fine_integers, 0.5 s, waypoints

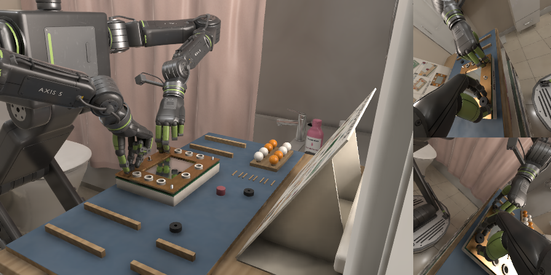R 355 -79 64, -1 -1 -100, -17 99 -1, 23, tips 10 28 124, 25 64 125, 6 68 125, -9 41 57, -22 41 52. L 351 72 64, 0 0 -100, -44 90 1, 22, tips 22 -29 124, 23 -66 125, 5 -65 125, -9 -41 57, -22 -42 52. Base. Camera 894 -661 423, -46 82 -34, 87 50 3
35463,-7872,6391,2603,-31237,105,2311,983,2779,12381,2530,6393,12502,623,6786,12538,-936,4080,5731,-2179,4135,5162,35145,7232,6364,7035,-30598,-87,2163,2167,-2862,12426,2305,-6560,12504,499,-6488,12456,-920,-4146,5702,-2161,-4157,5161,0,0,0

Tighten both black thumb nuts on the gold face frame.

35523,-7697,6382,10115,-29634,25,2945,1487,2504,12485,2395,6962,12498,621,6925,12547,-1026,4143,6378,-2142,3980,5746,35195,7383,6359,14273,-27980,31,2926,1573,-2453,12435,2316,-6845,12519,536,-6802,12471,-1020,-4046,6302,-2074,-3823,5813,-28,20,1
